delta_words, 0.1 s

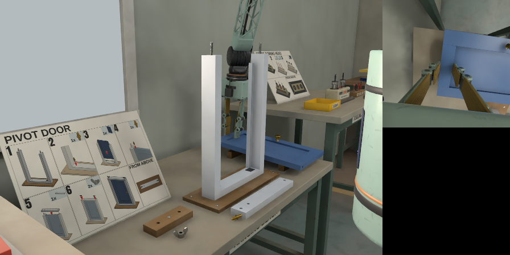R 182 364 1473, -6 100 6, 75 8 -65, 41. Base. Camera 455, 0 23 97, 100 1 0

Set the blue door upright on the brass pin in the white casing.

R right 1 up 11 near 1 tipaway 1 tipleft 1 close 10 B500500500
